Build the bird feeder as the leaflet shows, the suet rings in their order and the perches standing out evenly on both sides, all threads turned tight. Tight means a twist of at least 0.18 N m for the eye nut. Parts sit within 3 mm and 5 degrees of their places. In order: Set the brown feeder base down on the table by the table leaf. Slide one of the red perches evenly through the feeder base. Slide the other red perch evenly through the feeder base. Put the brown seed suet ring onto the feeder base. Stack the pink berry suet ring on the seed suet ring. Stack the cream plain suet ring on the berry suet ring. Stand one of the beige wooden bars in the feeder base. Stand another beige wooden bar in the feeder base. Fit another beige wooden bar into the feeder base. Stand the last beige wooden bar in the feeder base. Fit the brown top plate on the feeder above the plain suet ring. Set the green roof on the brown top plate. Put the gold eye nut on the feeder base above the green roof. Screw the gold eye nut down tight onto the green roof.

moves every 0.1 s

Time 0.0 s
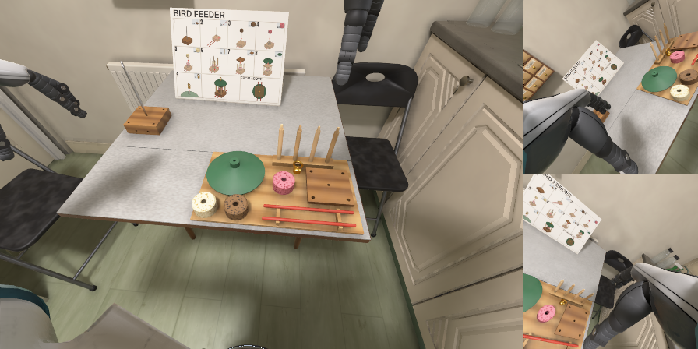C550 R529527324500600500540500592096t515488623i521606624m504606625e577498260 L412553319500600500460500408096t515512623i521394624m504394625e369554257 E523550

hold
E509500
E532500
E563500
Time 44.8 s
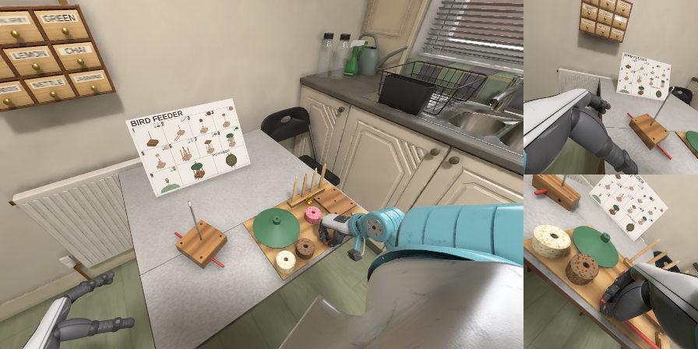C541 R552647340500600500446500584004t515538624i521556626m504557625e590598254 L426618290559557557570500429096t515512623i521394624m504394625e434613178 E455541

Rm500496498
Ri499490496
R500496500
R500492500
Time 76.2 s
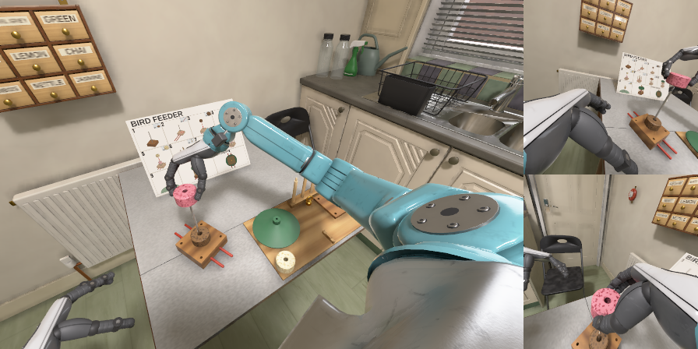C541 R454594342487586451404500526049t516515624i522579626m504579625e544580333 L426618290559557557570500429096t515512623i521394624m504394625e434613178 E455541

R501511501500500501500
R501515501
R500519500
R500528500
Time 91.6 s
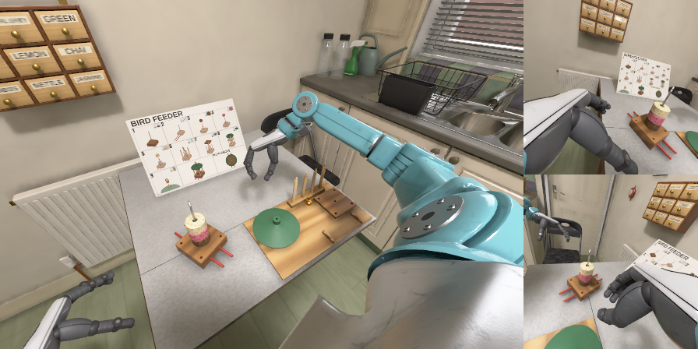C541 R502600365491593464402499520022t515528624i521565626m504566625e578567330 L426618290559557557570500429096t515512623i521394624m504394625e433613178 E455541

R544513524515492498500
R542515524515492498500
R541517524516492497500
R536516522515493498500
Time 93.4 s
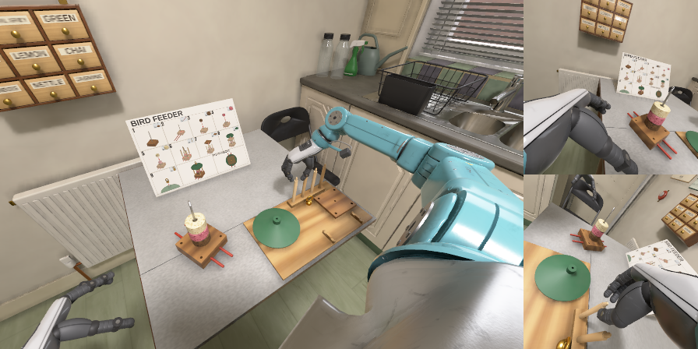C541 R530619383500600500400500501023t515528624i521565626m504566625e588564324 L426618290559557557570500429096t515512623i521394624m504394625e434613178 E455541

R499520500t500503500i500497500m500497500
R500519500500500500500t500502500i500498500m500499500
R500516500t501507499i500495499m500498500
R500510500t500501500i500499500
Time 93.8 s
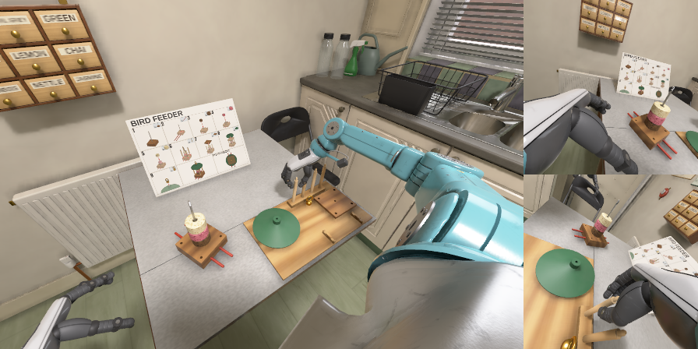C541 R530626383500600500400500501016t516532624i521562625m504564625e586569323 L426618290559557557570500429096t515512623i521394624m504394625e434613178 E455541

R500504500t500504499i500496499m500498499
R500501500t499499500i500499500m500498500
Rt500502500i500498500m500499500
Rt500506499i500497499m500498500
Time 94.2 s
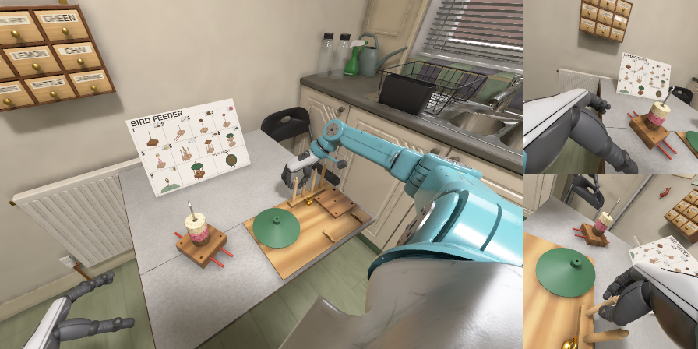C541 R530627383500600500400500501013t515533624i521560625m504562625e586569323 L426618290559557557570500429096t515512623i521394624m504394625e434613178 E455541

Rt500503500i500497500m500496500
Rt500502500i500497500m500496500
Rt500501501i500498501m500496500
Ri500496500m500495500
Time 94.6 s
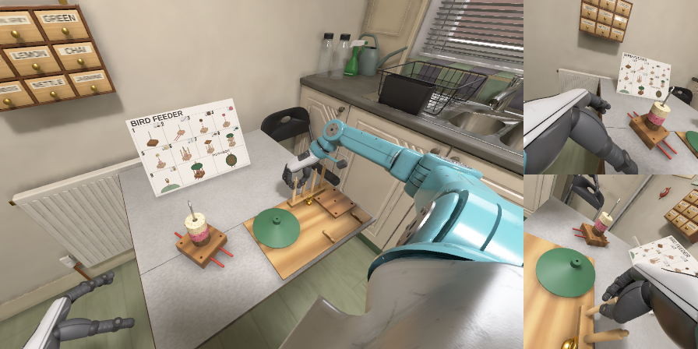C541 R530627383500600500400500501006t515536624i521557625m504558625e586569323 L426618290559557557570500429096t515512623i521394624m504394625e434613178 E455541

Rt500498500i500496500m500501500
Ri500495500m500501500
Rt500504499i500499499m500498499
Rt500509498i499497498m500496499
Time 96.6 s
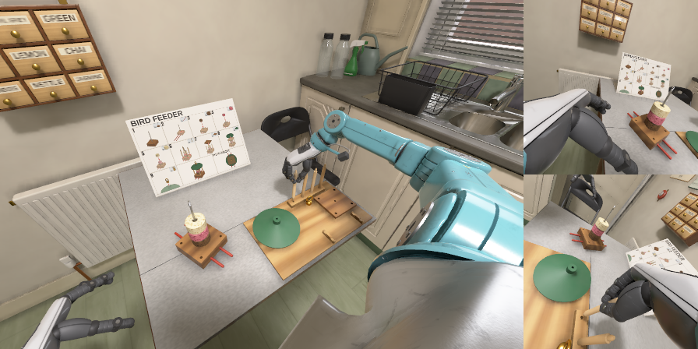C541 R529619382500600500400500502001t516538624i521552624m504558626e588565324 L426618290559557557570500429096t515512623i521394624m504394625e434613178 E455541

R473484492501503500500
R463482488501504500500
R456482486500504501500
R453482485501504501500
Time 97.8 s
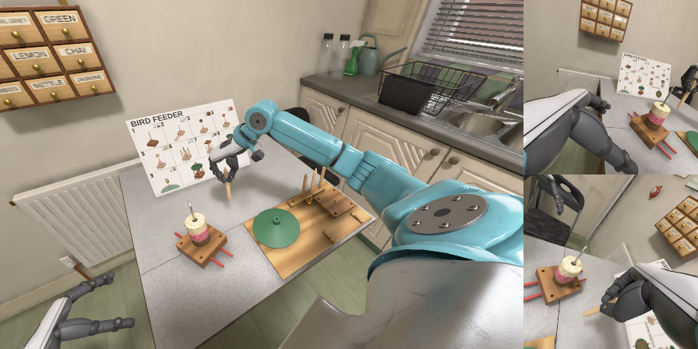C541 R472603364500600503401500515001t516539624i521551624m504557625e558575334 L426618290559557557570500429096t515512623i521394624m504394625e434613178 E455541

R452498480501502501500
R453500479500502501500
R454502477501502500500
R456504473501503500500
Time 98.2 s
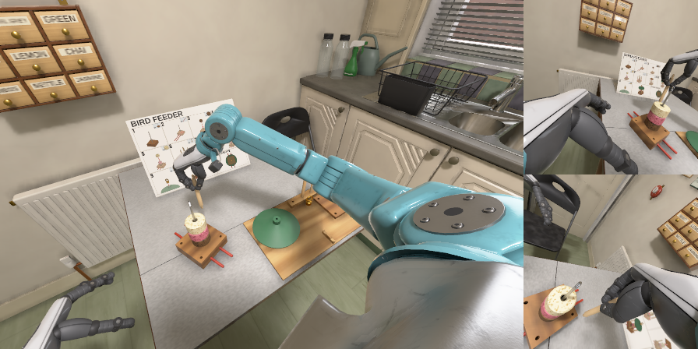C541 R451602356500600504402499518001t516539623i521551624m504557625e540578334 L426618290559557557570500429096t515512623i521394624m504394625e434613178 E455541

R460507469501503501500t498508498
R472512466501504501500t498507498i500499500
R484518465502504501500
R495525473501504500500
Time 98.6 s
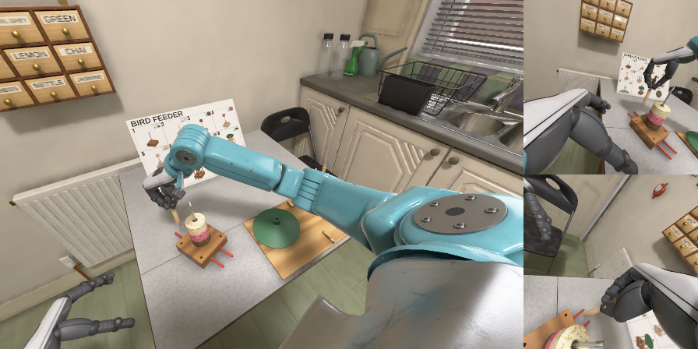C541 R439608342500600506403498524001t515539624i521552624m504558625e530583329 L426618290559557557570500429096t515512623i521394624m504394625e434613178 E455541

R501529483501503500500t498509497i500498499m501493497
R503526492t499510497i500497499
R502518497
R501510500i499498499m500492496
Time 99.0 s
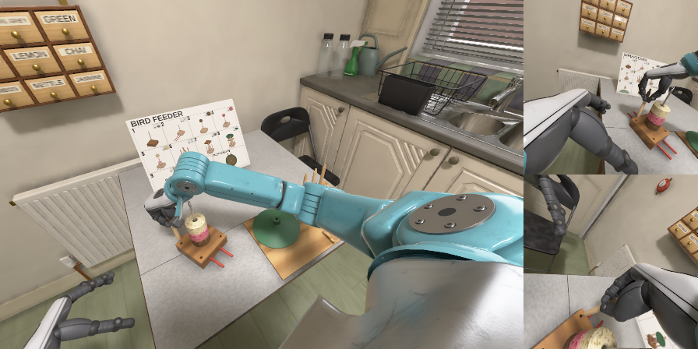C541 R439618337500600507404498527000t516539624i521551624m504558626e532589326 L426618290559557557570500429096t515512623i521394624m504394625e434613178 E455541

hold
R500501500
hold
hold
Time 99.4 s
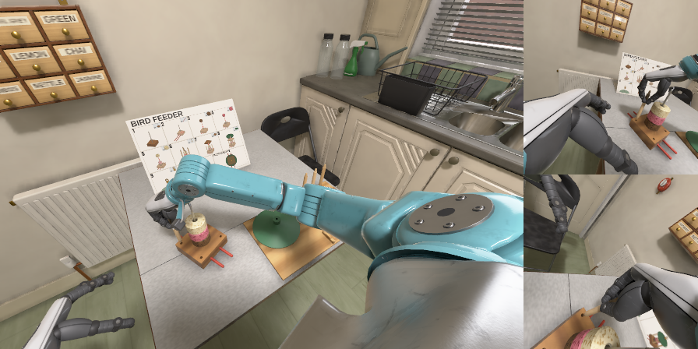C541 R439619337500600507404498527000t516539624i521551624m503557625e532589325 L426618290559557557570500429096t515512623i521394624m504394625e434613178 E455541

Rt498506498i501500500m501493497
hold
hold
R500501501499500500500t497506498
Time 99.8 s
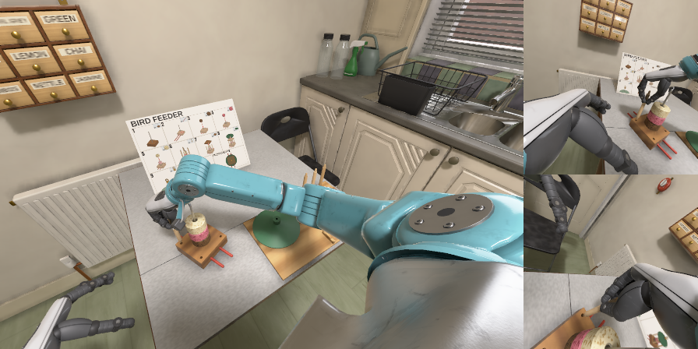C541 R439619337500600507404498527000t516539624i522551624m504558625e532589325 L426618290559557557570500429096t515512623i521394624m504394625e434613178 E455541

R500502501498500500500
R500503501
R500504500t498507497i499500500
R500506499
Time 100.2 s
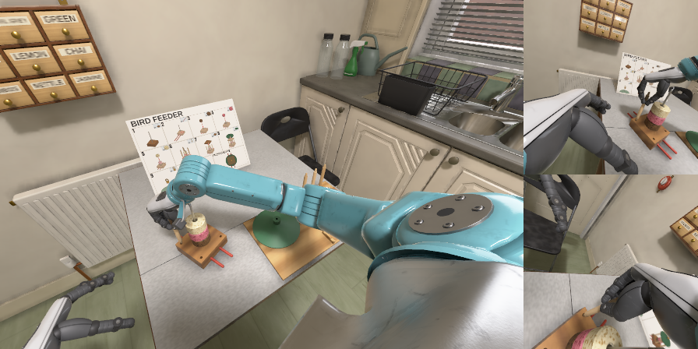C541 R439620337500600505404499527000t515539624i521552624m504558625e532589325 L426618290559557557570500429096t515512623i521394624m504394625e434613178 E455541

R500507500t498508497
R500507500i500499500
R500506500m501492496
R500504500
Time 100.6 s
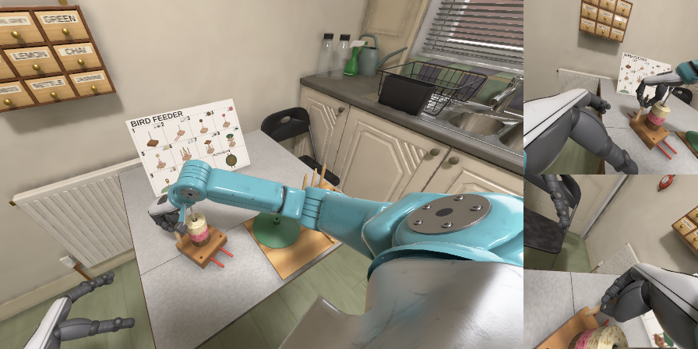C541 R439623337500600505404499527000t515539624i521551624m504558625e533590325 L426618290559557557570500429096t515512623i521394624m504394625e434613178 E455541

R500502500
hold
hold
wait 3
Rt499504499m500496498
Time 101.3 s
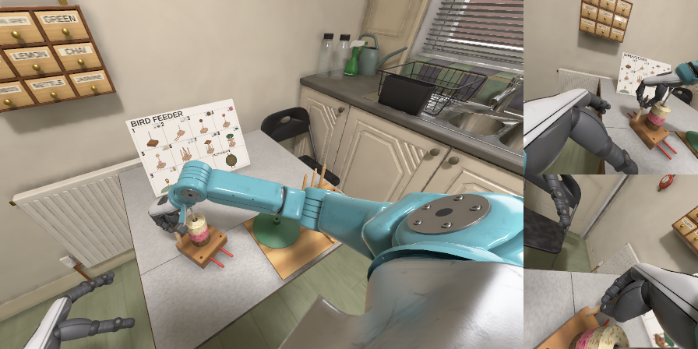C541 R439624337500600505404499527000t515539624i521551624m504558625e533590324 L426618290559557557570500429096t515512623i521394624m504394625e434613178 E455541

Rt500501500m500499500
Rt500499500i500501500m500501500
Rt500499500i500502500m500502500
Rt500498499i500503500m500502499
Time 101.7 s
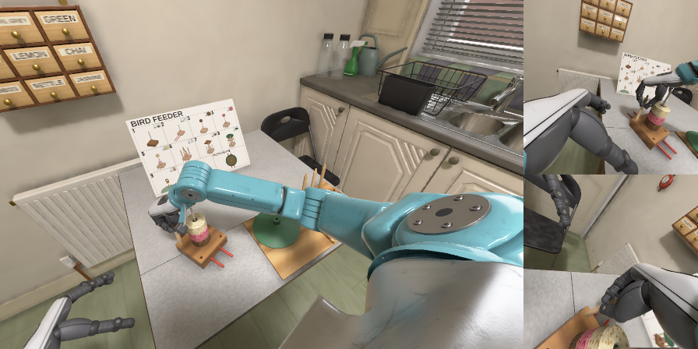C541 R439623337500600505404499527004t516537624i521552624m504560626e533590324 L426618290559557557570500429096t515512623i521394624m504394625e434613178 E455541

Rt500497499i500504500m500502499
Rt500493500i500509501m500506500
Ri500509501m500504500
Ri500507501
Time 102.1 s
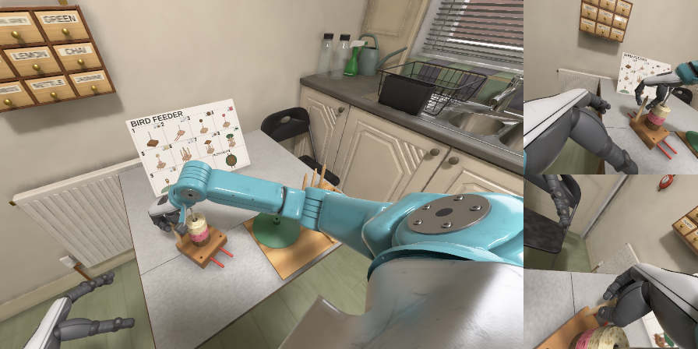C541 R439623337500600505404499527017t515531624i521561625m504564625e533590324 L426618290559557557570500429096t515512623i521394624m504394625e434613178 E455541

hold
R500495500i500502500
R500485499
R500475499t500498500i500502500m500501500
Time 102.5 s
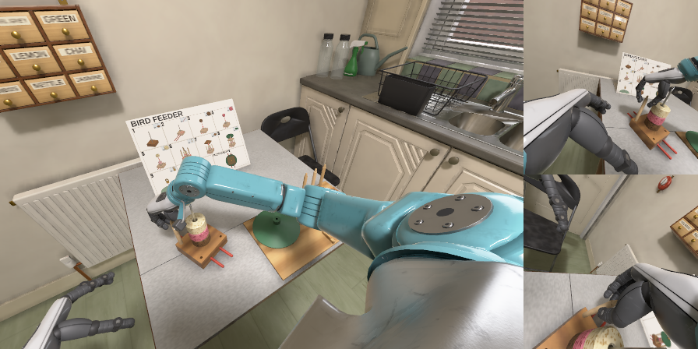C541 R439619337500600505404499527019t515530624i521564625m504564625e532590325 L426618290559557557570500429096t515512623i521394624m504394625e434613178 E455541

R500470498
R501464499499500500500
R504458501499499500500i500501500
R511456505499498500500
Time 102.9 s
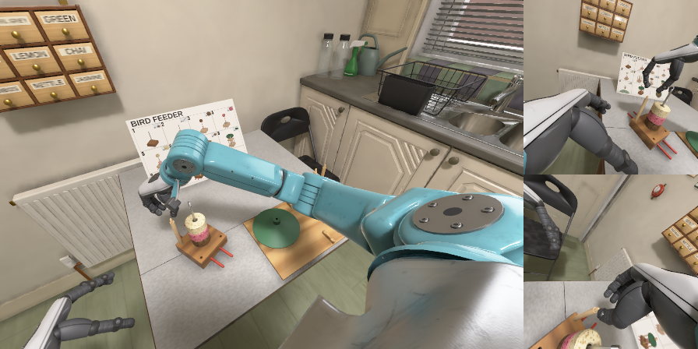C541 R440603337500600504403498526022t515528624i521566625m504565625e530584329 L426618290559557557570500429096t515512623i521394624m504394625e434613178 E455541

R520458510499497500500
R530466516499496500500
R538477522499495499500
R543487525499495499500
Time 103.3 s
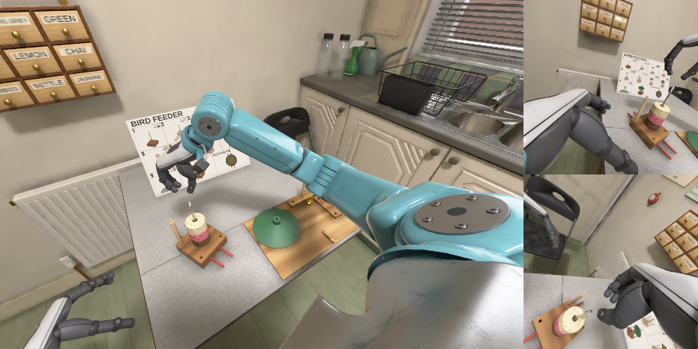C541 R454590344500600504402499520022t515528624i521566625m504565625e538578334 L426618290559557557570500429096t515512623i521394624m504394625e434613178 E455541

R545492526499495500500
R546496526499496500500
R546499526499496499500
R546502525499497499500
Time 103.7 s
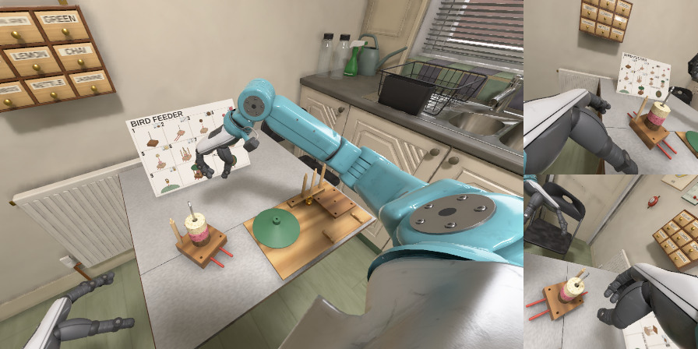C541 R474589355500600502401499513022t515528624i521566625m504565625e557573335 L426618290559557557570500429096t515512623i521394624m504394625e434613178 E455541

R546505524499498500500
R547508524499498500500
R546511524500497499500
R545513524500498499500
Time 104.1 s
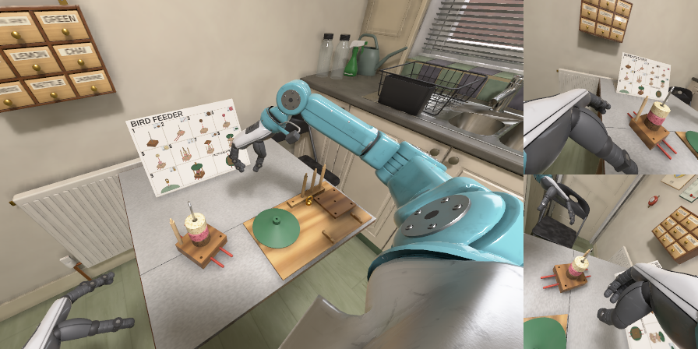C541 R494592365499600502400499510022t515528624i521566625m504565625e574568331 L426618290559557557570500429096t515512623i521394624m504394625e433613178 E455541

R545514524499498500500
R545516523499498500500
R545517523500498499500
R544518523500498499500
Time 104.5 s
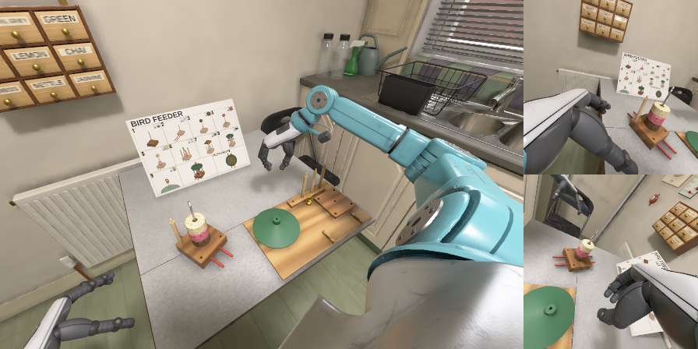C541 R513599375499600501400499507022t515528624i521566625m504565625e586563326 L426618290559557557570500429096t515512623i521394624m504394625e433613178 E455541

R544518523500498499500
R544519523500498499500
R543520522500497499500
R538519519
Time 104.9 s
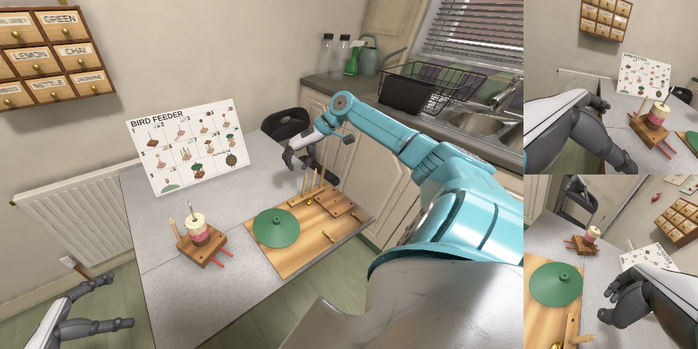C541 R532607384499600500400499503022t515528624i521566625m504565625e588564324 L426618290559557557570500429096t515512623i521394624m504394625e433613178 E455541

R530516516500498499500
R520515511
R511514506500499499500
R504510502
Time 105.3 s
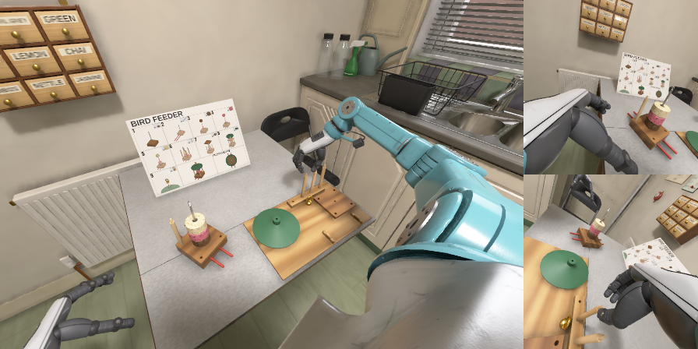C541 R540613388500600500400500501022t515528624i521566625m504565625e586566325 L426618290559557557570500429096t515512623i521394624m504394625e434613178 E455541

R501504501500500500500
R500502500
hold
hold
hold
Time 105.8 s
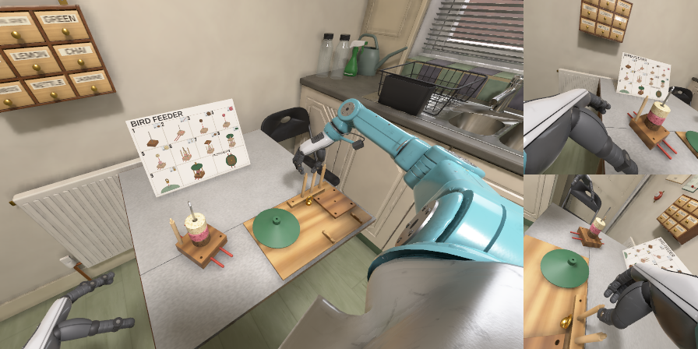C541 R540614388499600500400499501022t515528624i521566625m504565625e586567325 L426618290559557557570500429096t515512623i521394624m504394625e434613178 E455541

hold
hold
R500509500
R499518501500499499500
R499521501
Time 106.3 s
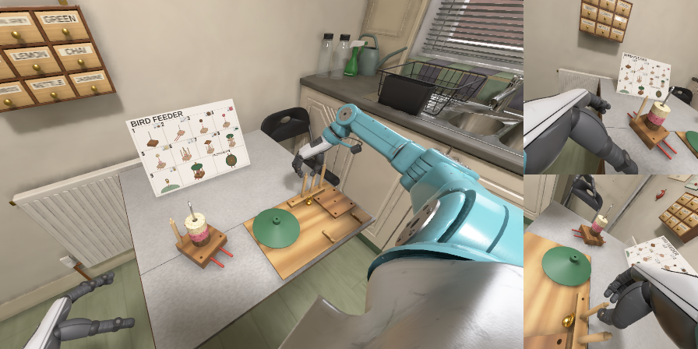C541 R540619389500600500400500500022t515528624i521566625m504565625e585568325 L426618290559557557570500429096t515512623i521394624m504394625e434613178 E455541

R499519501t500501500i500498500m500498500
R500518500t500504500i500496500m500496500
R500516500i500496500
R500510500t500501500i500499500m501500500
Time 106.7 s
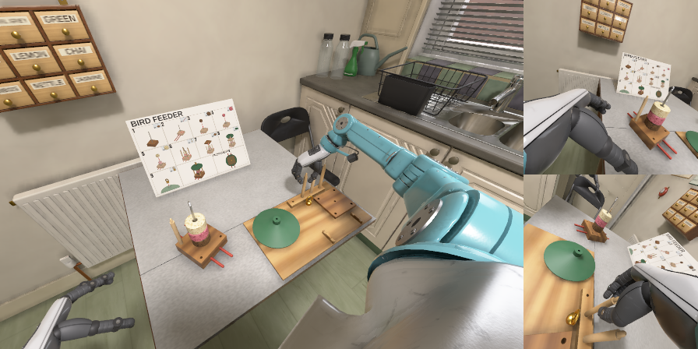C541 R540626389500600500400500500016t515532624i521562625m504562625e582572325 L426618290559557557570500429096t515512623i521394624m504394625e434613178 E455541

R500504500t500505499i500497499m500499500
Rt500499500i500500501m500500501
Rt500503500i500497500m500498500
Rt500499501i500499500m500498500
Rt500502501i500494500m500494500
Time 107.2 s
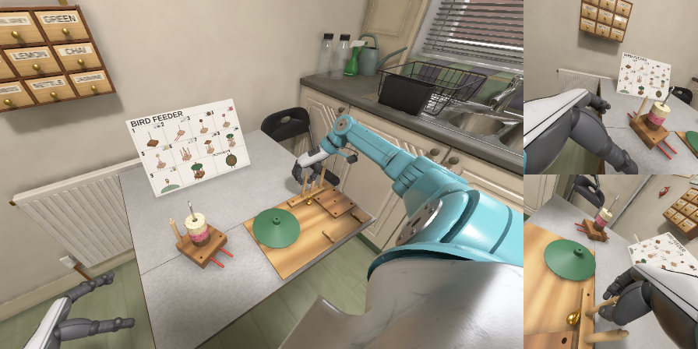C541 R540627389500600500400500500012t515533624i521560625m504560625e582572325 L426618290559557557570500429096t515512623i521394624m504394625e434613178 E455541

Rt500503500
Rt500505500i500495500m500495500
Rt500505500i500494500m500494500
Rt500501499i500497499m500499499
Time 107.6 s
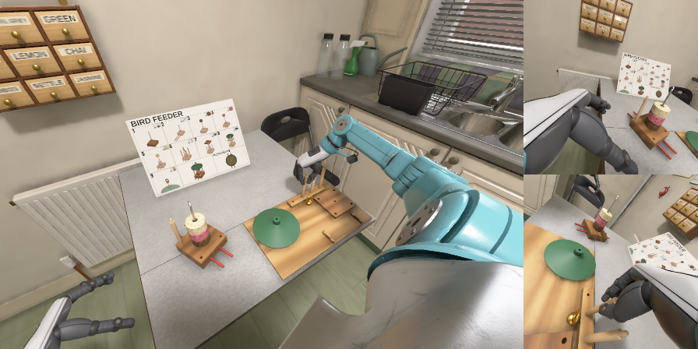C541 R540627389500600500400500500005t516536625i521555626m504555626e582572325 L426618290559557557570500429096t515512623i521394624m504394625e434613178 E455541

Rt500505498i500496498m500498498
Rt501511496i499494497m500497498
Rt501514495i499493497m500496498
R500499500t501512496
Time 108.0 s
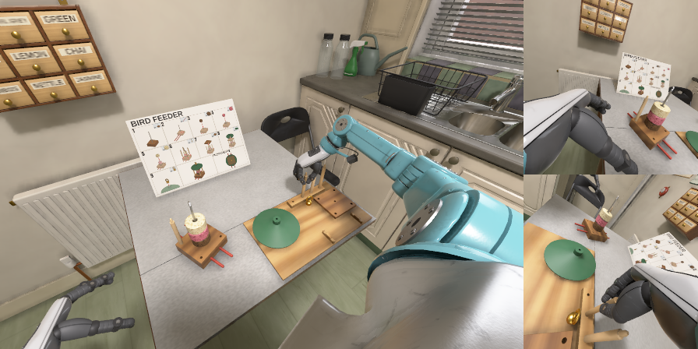C541 R540627389500600500400500500001t516538623i521553625m503555625e582572325 L426618290559557557570500429096t515512623i521394624m504394625e434613178 E455541

R500494500t500507498i500495498
R500490500
R500488500
R500489500
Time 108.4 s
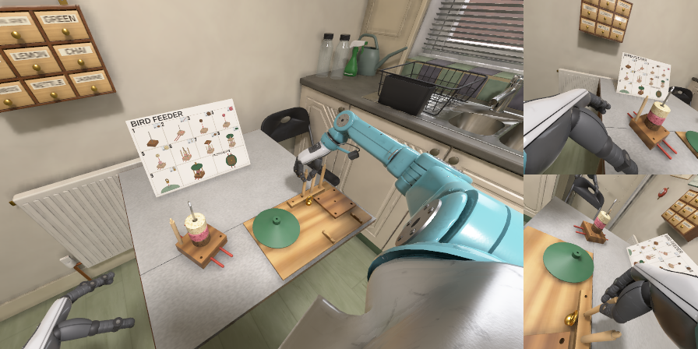C541 R540623389500600500400500500002t516537624i522553625m503555625e583571325 L426618290559557557570500429096t515512623i521394624m504394625e434613178 E455541

R500492500
hold
Rt500508497
Rm501495498
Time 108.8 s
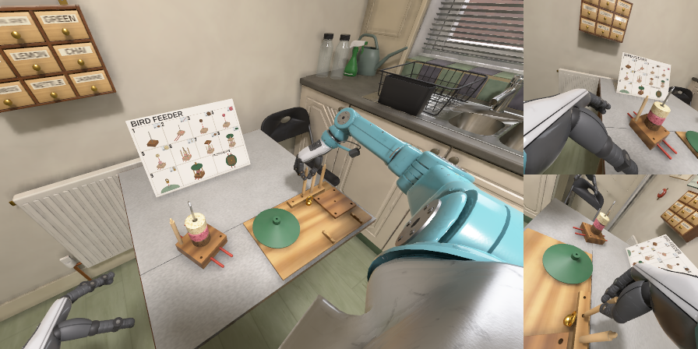C541 R540621389500600500400500500001t516538624i522553625m503555625e584570325 L426618290559557557570500429096t515512623i521394624m504394625e434613178 E455541

Rt500509497
hold
Ri499495498
hold
Rt500509497
Rm501494497
R499499500t500510497
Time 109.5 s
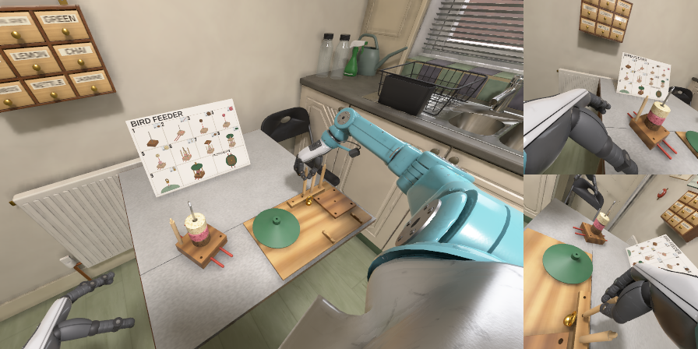C541 R540621389500600500400500500001t516538623i521552625m504555625e583570325 L426618290559557557570500429096t515512623i521394624m504394625e434613178 E455541

R497494499500499500500
R493489497500498500500i499494498
R482486492500497500500e503494501
R471485487500496500500t500511496
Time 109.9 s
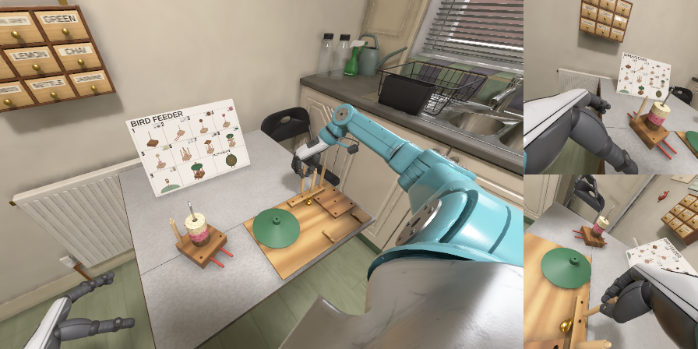C541 R536617387500600500400500498001t516538624i521552625m504555625e584568325 L426618290559557557570500429096t515512623i521394624m504394625e433613178 E455541

R463484482500494501500
R458483478500493501500
R457485473500492501500
R458486470500491501500
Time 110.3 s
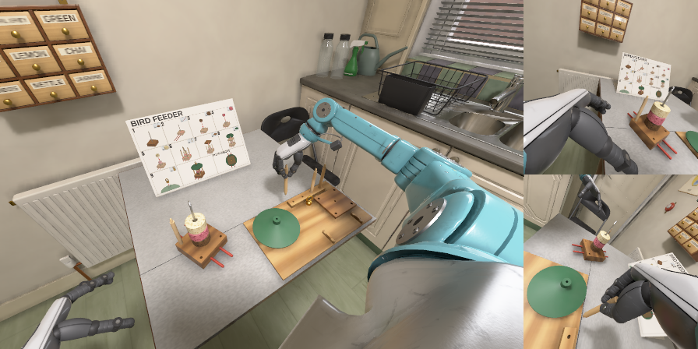C541 R519610378500600501401500488001t516538624i521552625m504556625e582569326 L426618290559557557570500429096t515512623i521394624m504394625e434613178 E455541

R461489466500489501500
R465492462500487501500
R468495458500485502500
R470498457500484502500
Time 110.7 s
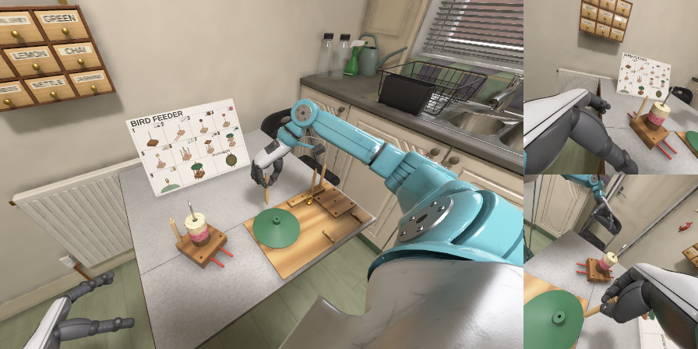C541 R503606362499600501405499469001t516538624i521552625m504556625e578572327 L426618290559557557570500429096t515512623i521394624m504394625e434613178 E455541

R469503457499484501500
R467505459499485501500
R464506462500486501500
R461507465500487501500
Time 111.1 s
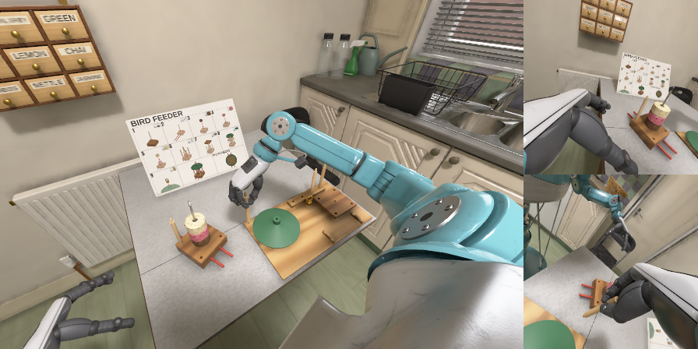C541 R488608345498600501414498449001t516538624i521552625m504556625e569578328 L426618290559557557570500429096t515512623i521394624m504394625e434613178 E455541

R457508469500489501500
R456509472500490501500
R455509475500491501500
R457509478500492501500
